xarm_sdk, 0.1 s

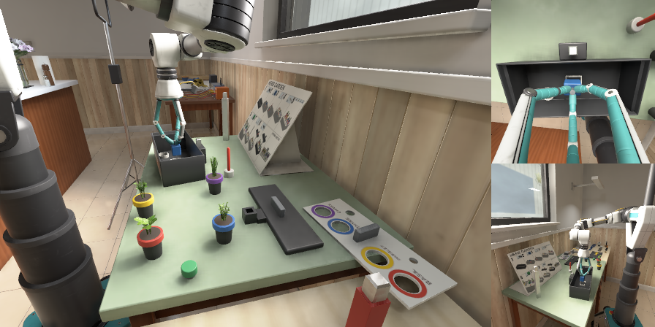R 396 79 89, 0 0 -100, -68 -73 0, 6, tips 0 -11 199, 8 4 199, -8 4 199. Base. Camera 140 -704 362, 53 74 -41, 82 -58 1
arm.set_servo_cartesian([396.4, 78.8, 89.3, 179.8, 0.0, -43.0])
arm.set_gripper_position(28)
arm.move_thumb(0.0, -10.7, 198.7)
arm.move_index(7.9, 3.7, 199.1)
arm.move_middle(-7.8, 3.5, 199.1)
base.move(0.0, 0.0, 0.0)

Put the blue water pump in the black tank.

arm.set_servo_cartesian([395.3, 75.3, 85.5, 179.6, 4.7, -41.0])
arm.set_gripper_position(103)
arm.move_thumb(0.0, 8.6, 191.5)
arm.move_index(-17.1, -13.3, 185.5)
arm.move_middle(17.0, -12.4, 186.1)
base.move(-0.1, 0.2, 0.0)
